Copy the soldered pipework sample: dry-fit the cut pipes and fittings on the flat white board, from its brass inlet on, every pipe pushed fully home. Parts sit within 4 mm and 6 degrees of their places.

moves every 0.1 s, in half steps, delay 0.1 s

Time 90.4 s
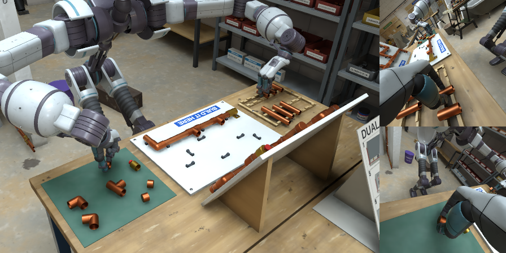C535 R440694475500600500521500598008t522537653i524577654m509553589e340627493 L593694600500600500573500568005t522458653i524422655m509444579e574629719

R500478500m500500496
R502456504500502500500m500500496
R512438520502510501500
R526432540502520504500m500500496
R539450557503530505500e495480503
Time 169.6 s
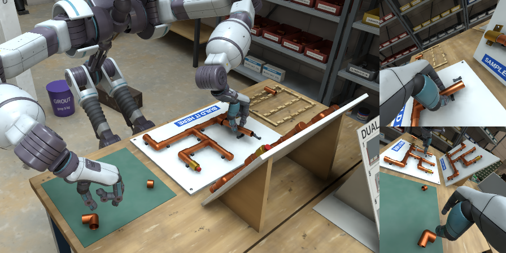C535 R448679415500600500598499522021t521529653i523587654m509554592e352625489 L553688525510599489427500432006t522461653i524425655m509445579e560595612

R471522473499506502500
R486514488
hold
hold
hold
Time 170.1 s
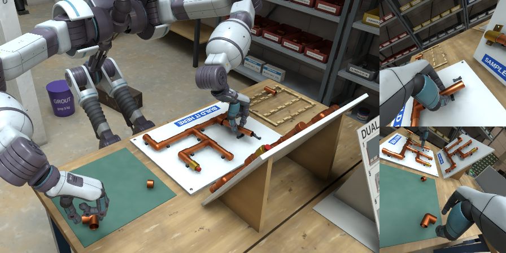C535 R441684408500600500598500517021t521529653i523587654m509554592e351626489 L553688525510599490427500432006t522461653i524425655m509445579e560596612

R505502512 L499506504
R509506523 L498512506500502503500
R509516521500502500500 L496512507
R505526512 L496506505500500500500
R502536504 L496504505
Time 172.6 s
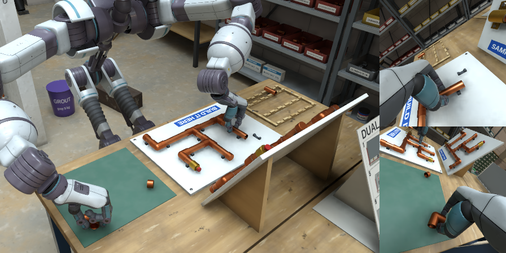C535 R442695412500600500599500516011t522536653i523582655m509554592e348630490 L549693529501600500427500432006t522461653i524425655m509445579e561599612

Rt500505499i500495499m500500499
Rt501512497i501489497m500500496
Rt502518495i503484495
R500496500t502516495m500500496 Lt501487496i502512496
R500478500t502517495i503484495m500500496 Lt501495499i501504499
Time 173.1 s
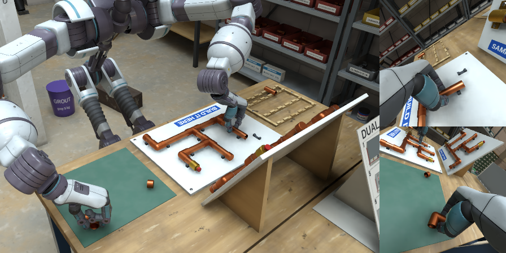C535 R442695412500600500599500516008t522538653i523579654m509554589e348630490 L549693529501600500427500432006t522461653i524425655m509445579e561599612

R503456503500502500500m500500496 L499500502t500501500i500499500
R518438516498512499500m500500496e481474507 L499500502
R535434530498522499500m500500496e472468511 Lt500501500e495492496
R549448542500530497500e467474514 Lt500501500i500499500
R555468547498534496500m500500497e468478512 L500494500t500503500i499497500
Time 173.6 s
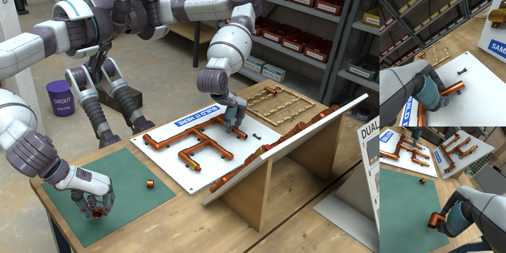C535 R446684415500600500600500507007t522539653i524579654m509554583e345625491 L549693529501600500427501432009t522463653i524423655m509445579e561599612

R557488551497536497500 L500478500t500505500i499495500
R561490552498536496500m500501498 L503454503i499497500
R559494551498538496500 L516442527t500501500i500497500m500501506
R557496551498538496500e497478503 L533444557t500499500m500500507e522460564
R560498553498538496500e504476501 L546458581502498501500m500501506
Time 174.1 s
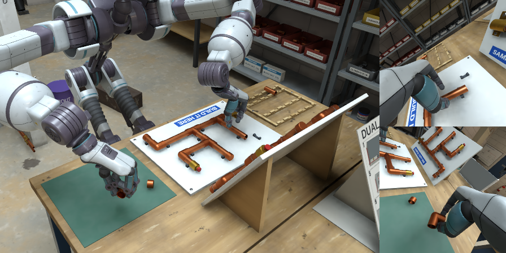C535 R461679428502600498597497474008t522539653i524579654m509555580e339620494 L550685531501600500427501432016t522468653i523419655m509445580e562595615

R562496553498536496500e515476497 L554476594m500503505
R559502551498536496500e524480494 L556494598m500502505
R561502549498538496500e531480492 L557498596m500501504
R561500549498538496500e538480490 L556498598
R559500551498538496500e544484488 L556498598m500499502
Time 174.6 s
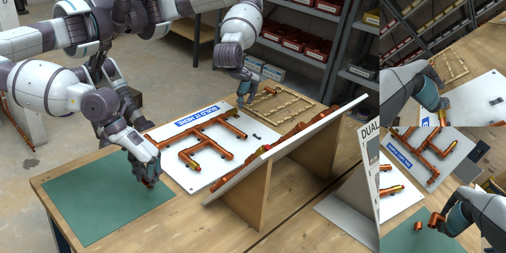C535 R477678441505600495582494443008t522539653i524579654m509555579e344614493 L564679555500600500427500431014t522467653i523417655m509448589e571590641

R559498551500538494500e553482487 L558500599
R559502551501538496500 L556502598m500499502
R559500551500538497500 L556502598m500499502
R559502551500536497500 L556502598e515536612
R559500551498536496500 L558502599e512550618
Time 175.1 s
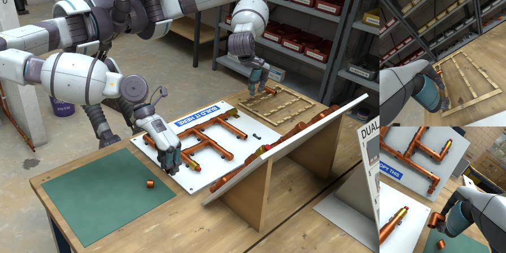C535 R493678454507600493558491419008t522539653i524579654m509555579e359610489 L579678581500600500427500431015t522467653i523417655m509447592e577593670

R559500551498538496500e593480493 L556504598
R561500552500538497500e599482495 L553508592e500556608
R561500552501538496500e602486498 L548510583e496556594
R561502549501538496500e604490502 L538518564e494540569
R561502549501538496500e607492507 L525520542
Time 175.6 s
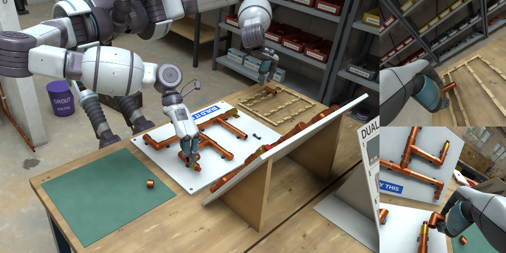C535 R508678468509599491527489404008t522539653i524579654m509555579e382607487 L593680606500600500427500431015t522467653i523417655m509446593e578607699

R558502549501538496500e606494511 L512516520
R559502551501536496500t503517495m500501499e609496517
R559498551501536496500e607502520
R559500551503538497500e607502526 L499500502
R559502551501538496500e604508529
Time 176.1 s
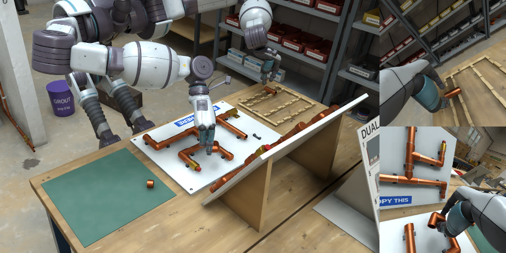C535 R524678481512599488493489401008t522539653i524579654m509556579e409606491 L597682611500600501427501431015t522467653i523417655m509446593e577609705

R561500552501536496500e602512532
R561500552502536494500e598510536
R558502549502536494500e593510539
R559500551502536494500e593492548
R559500551502536494500e595488555
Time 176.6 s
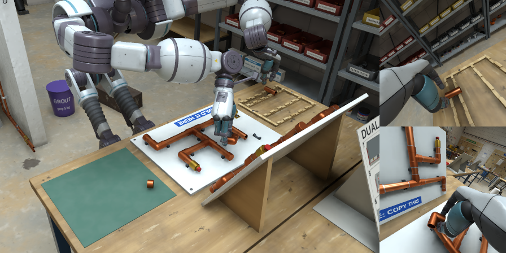C535 R540679494513598486459493409008t522539653i524579654m509556579e435608499 L597682612500600501427501431015t522467653i523417655m509446593e577610705

R559502551501538493500e590504555 L500500500
R559508551502536491500e581524550
R559510551502536491500e580524555
R556518548502534494500e579516562
R549530542502530494500e568512558
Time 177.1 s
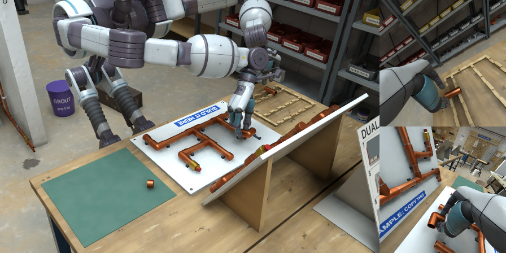C535 R556680507515598484431499428008t522539653i524579654m509556579e458610513 L597683612500600501427501431015t522467653i523417655m509446593e577610705

R537540531501522493500e550518543
R518544518501512496500e527526521
R506538505e510520506
R500522497e501512498
R500504500
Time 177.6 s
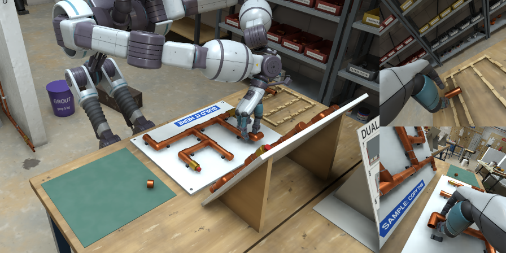C535 R564690514515597483419502441008t522539653i524579654m509556579e470616523 L597683612500600501427501431015t522467653i523417655m509446593e577610705

hold
hold
R496504502
R493508505
R492506506
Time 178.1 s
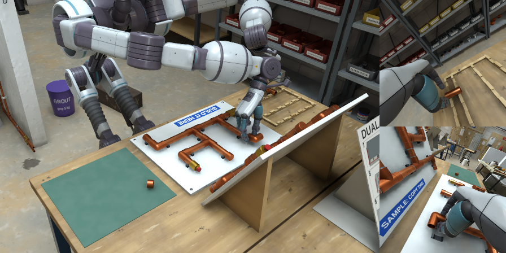C535 R564691514515597483420502440008t522539653i524579654m509556579e469616523 L597683612500600501427501431015t522467653i523417655m509446593e577610705

R495504506
R496502505
R497502503 L503500500
L514502496
R499502502 L525506495
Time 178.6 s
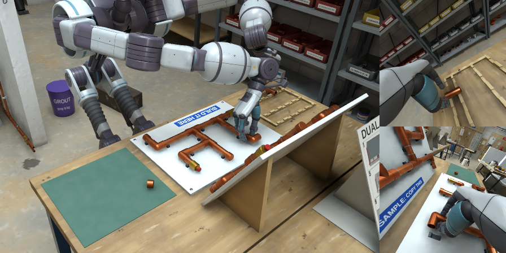C535 R562692516515597483420502440008t522539653i524579654m509556579e468616522 L597682612500600501427501431015t522467653i523417655m509446593e577610705

R497502503 L522518495
R497502503500502503500 L513530498
R497500503505502504500 L506536500
R497500503506500505500 L502536501
R497500503505500504500 L500532500e501502498
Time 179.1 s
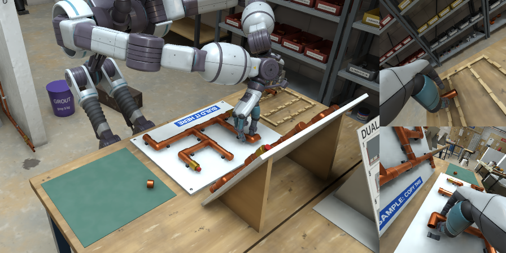C535 R562692516514598484419502441008t522539653i524579654m509556579e469617522 L601688611500600501427501431015t522467653i523417655m509446593e578612704

L500528500
Rt503517495 L499516502
hold
hold
R502500501506500505500 L500500500t500498500i500503500
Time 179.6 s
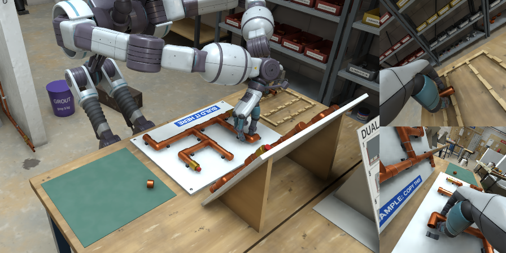C535 R561692517512598486419502441008t523539653i524579654m509556579e469618522 L601694611500600501427501431015t522467653i523417655m509446593e578613703

R502500504511498512500 Lt499495500i500506500
R499500504514498514500e509526508 Li500506500
R496498505515500513500 Lt500496500i501506500
R496500505513500509500 Lt500499500i501507500
R496500505508500506500 Lt501497499i501505498
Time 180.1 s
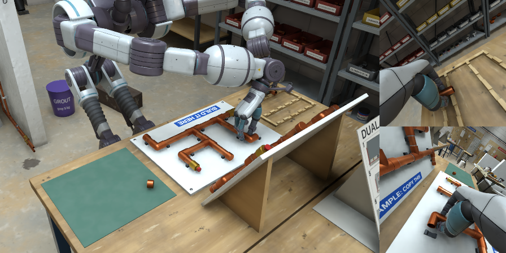C535 R561692518503600496419500441008t523539653i524579654m509556579e471622524 L601694611500600501427501431008t521463653i523423655m509446593e578612703

Lt501490497i501511496m500500497
R497500503 Lt502482495i502515494m500501496
Lt502481495i503516495
Lm500500496
Lm500500496
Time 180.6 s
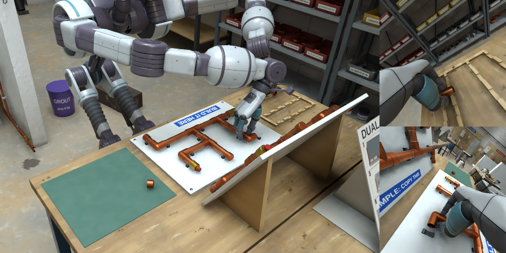C535 R560692519500600499419500441008t523539653i524579654m509556579e471622524 L601694611500600501427501431005t521462653i524425655m509447589e578612703

Li502517494m500500496
Rt502513497i501488497 Lt502484495m500500496
Rt501504499i500496499
Rt500499500i500501500 Lm500500496
hold
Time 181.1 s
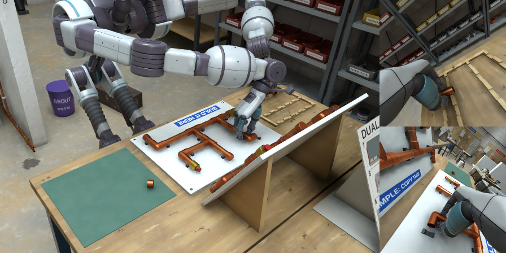C535 R560692519500600499419500441009t523539653i524580655m509556579e471622524 L601694611500600501427501431005t521461653i524425655m509446583e578612703

Rt500499500
Rt500499500i500500499 Lm500499498
Rt500497500i500502500
Rt500492500i499506500m500499504
Rt499493500i498507500m500498508 Lt503483495m500499499
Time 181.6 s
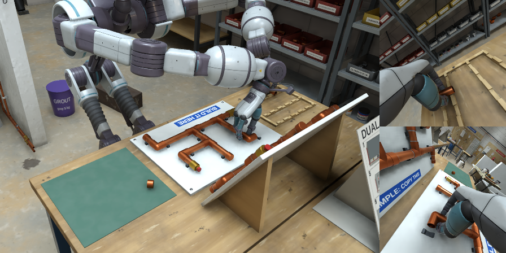C535 R560692519500600499419500441012t523536653i524582654m509556579e471622524 L601694611500600501427501431006t521461653i524425655m509446579e578612703

Ri499504500m500498509
Ri499500500m500499509
Rm500500506
Rm500500503
Ri500499500m500501502
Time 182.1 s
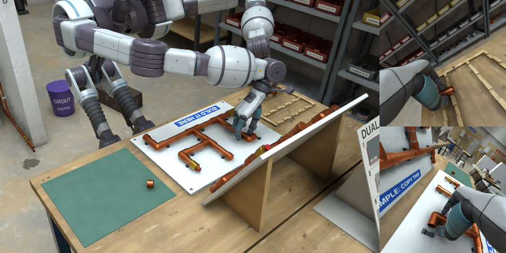C535 R560692519500600499419500441021t522529653i522587654m509554591e471622524 L601694611500600501427501431006t521461653i524425655m509445579e578612703

R500496500 L500496500
R500478500e499480502 L500476500
R495456496500498500500e493458499 L498456496500504500500
R474440481500492500500e470422485 L493442478500514500500
R447442460501484498500 L487440457501522498500
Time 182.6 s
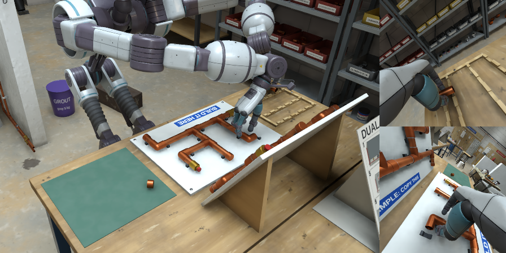C535 R559686518500600499420500440021t522529653i522587654m509554592e471618524 L601688610500600501426501433006t521461653i524425655m509445579e578611703

R425458444501478498500e422384459 L479452438503530497500
R412480433502474501500e411398456 L479472427503536497500
R408486432502472501500e401430447 L480486428503538497500
R410496433502472501500e393468438 L482492429503538497500e508500460
R410496433502472501500e392476442 L479494427503538497500e510510461
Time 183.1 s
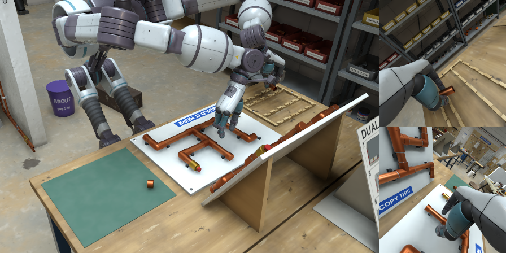C535 R538679503501600499436500423021t522529653i522587654m509554592e450595512 L596679593503600503409504458006t521461653i524425655m509445579e579605694

R410500433502472501500e392482448 L480498428501538498500
R410500433500472500500e384500445 L480500428501538498500
R408500432500474500500e375504449 L480500428503538500500
R408500432500474500500e378502459 L477500428503538500500
R410500433500472500500e377496469 L479500427501538498500
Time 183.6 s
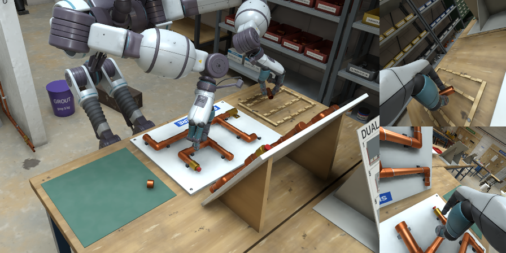C535 R514678485501600500457500410021t522529653i522587654m509554592e420592498 L591678574505600505400505492006t521461653i524425655m509445579e580604683

R410500436502472501500e370516468 L479500429501536498500
R410498433500472500500e366536470 L480500428503536500500
R408504432500472500500e366536478 L480500428503538500500
R411506432501472498500e368546485 L480500428503538500500
R416508439501474498500e376552491 L480498428503538500500
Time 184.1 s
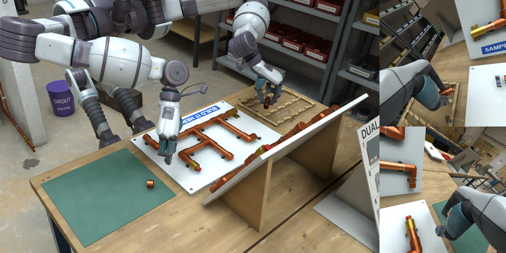C535 R488679466500600500485500401021t522529653i522587654m509554592e379599489 L585678553508599507405506529006t521461653i524425655m509445579e580601669

R422516444500478500500e391546499 L479502429503538500500
R443520456498482499500e422526505 L480504428503538500500
R462524473500488500500e449518504 L482508429503538500500
R482518487 L483512430504536501500
L483516430504536501500
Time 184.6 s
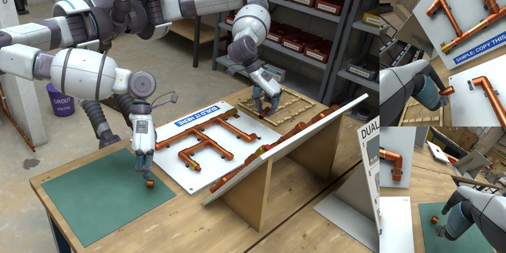C535 R474683456500600500499500400021t522529653i522587654m509554592e362606490 L580679536511599509418504557006t521461653i524425655m509445579e579601659

L484530439503532503500
L488540453502524501500
L492542475500514500500e500518479
L498538493e501510493
L502522501e503510503
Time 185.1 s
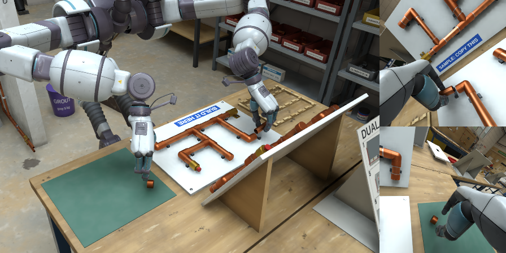C535 R474684456500600500499500400021t522529653i522587654m509554592e361607490 L576688524513599511432501574006t521461653i524425655m509445579e578605649

L502508501e502506501
hold
hold
R507498495498504499500 L501506498498496499500
R513500490498508499500 L500514497498494499500
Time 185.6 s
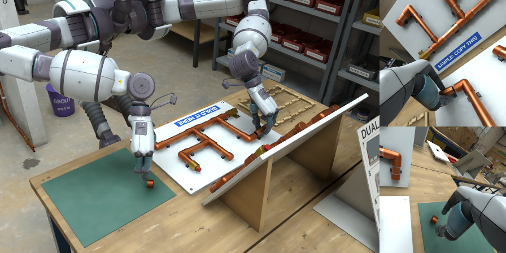C535 R474684456500600500499500400021t522529653i522587654m509554592e361607489 L576690524513599510432501574006t521461653i524425655m509445579e578606649

R518506489500510500500 L498516496
R516514490500510500500 L497510495501498498500
R511524493500506500500 L495504496
R505530497e515502497 L495500496
R501532498e510504498 L497498497
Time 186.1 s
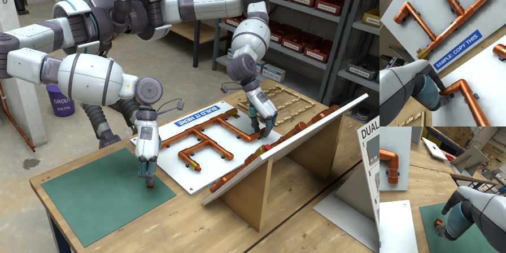C535 R478687453501600500491500400021t522529653i522587654m509554592e367608488 L576693523513599510430502572006t521461653i524425655m509445579e578607646

R500530500 L498496499
R497530500 L497498497499500502500
R499526502 L495498496
R500514500 L495500496497500503500
L495500496496500505500
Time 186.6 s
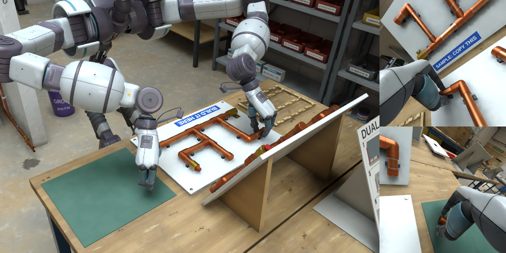C535 R478695453501600500492500400021t522529653i522587654m509554592e368611488 L575692522513599509430502572006t521461653i524425655m509445579e578607646

hold
hold
hold
R500500500500506500500t499501500 Lt502487496i502512496
R500500500500512500500t499505500i500496500 Lt501496499i501504499
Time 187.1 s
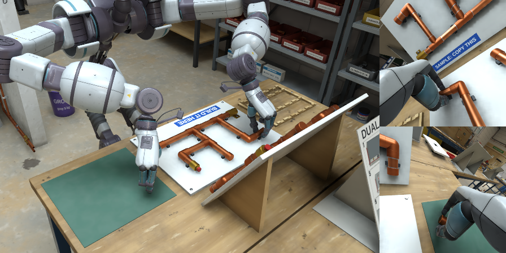C535 R478695453501600500490500401021t522529653i522587654m509554592e368611488 L574692522511599508430502572006t521461653i524425655m509445579e578608646

Lt500501500i500499500
Rt500504500i500496500
Rt500504500i500496500 Lt500501500
Rt500504500i500496500 Li500499500
Rt500504500i500496500 Lt500503500i499497500
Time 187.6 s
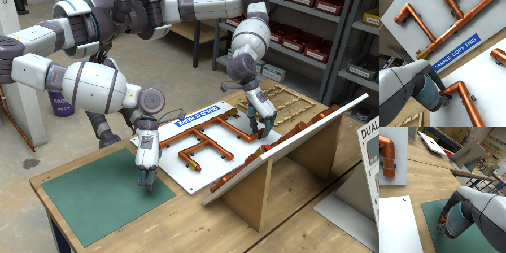C535 R478695453501600500486500401012t521535653i523581655m509554592e370611487 L574692522511599508430502572009t521463653i524423655m509445579e578608646

Rt500499500i500499500 L503502503499500502500t500507500i499492500m500501503
Rt501505499i501495499m500500499 L515502513495502506500t500506500m500500505
Rt501512497i502488497m500500496 L529500527492502509500t500502500i499496500m500503507e513510553
Rt502518495i503484495 L538500535490504512500i500499500m500501509e514510567
Rm500500496 L537500534490504512500m499500508
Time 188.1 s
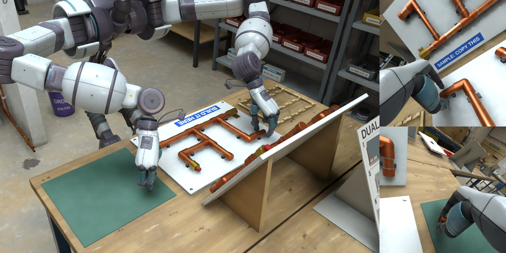C535 R478695453501600500486500401009t521537653i524579655m509555590e369611487 L578692525506600504431502572018t521469653i523416655m509447585e579609652

Rt501517495i502484495m500500496 L524500521
Rt502517495m500500496 L508500506497502503500
Rm500500496 Lm500500502
Rm500500496 Lm500500502
Lt500498500i500503500
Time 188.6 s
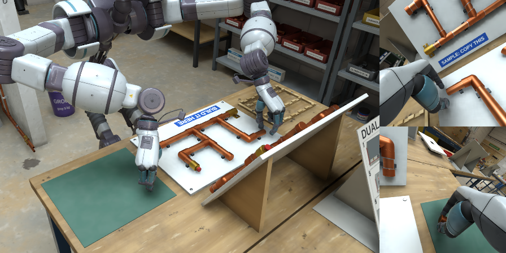C535 R478695453501600500486500401008t521538653i523578654m509555584e369611487 L582692528502600500433501574017t521468653i523415655m508446592e581611661

Rm500500496 Lt500495500i500506500
hold
Lt500496500i501506500
Rm500501499 Lt500496500i501505500
Lt500496500
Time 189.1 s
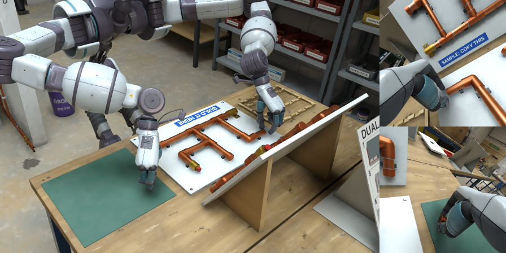C535 R478695453501600500486500401008t521538653i523578654m509555579e369611487 L582692528502600500432501574009t521463653i524422655m508446593e581611661

Lt500499500
Lt500496499i500505499m500500499
L500502500t500498500i499500500m500499500
L497502497i500499500
L494504495
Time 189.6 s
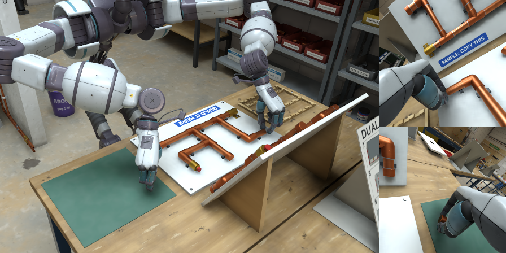C535 R478695453501600500486500401008t521538653i523578654m509556579e369611487 L582693528502600500432501574002t522459653i524427655m508446593e581611661

L491502492i500499500
L489502491m500501500
L489500491
L489500491
L492500494
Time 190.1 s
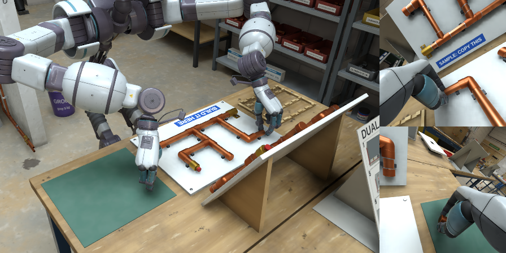C535 R478695453501600500486500401008t521538653i523578654m509556579e369611487 L579693526502600500432501574003t521459653i524425655m508446593e581611659

L495500496
hold
L500500500
hold
hold
R500496500
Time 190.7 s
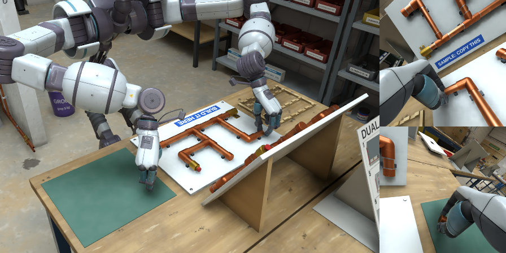C535 R478695453501600500486500401008t521538653i523578654m509556579e369611487 L578693526502600500432501574003t521459653i524425655m508446593e581611658

R500478500e497484503 L502498501t500504500i499496500
R503456503e496476505 L505490504t500507500i499493500
R521438515501496498500e509470505 L505472504t500510500i499490500
R542434531501492498500 L502452504t500509500i499491500
R565448547501486498500 L504428514
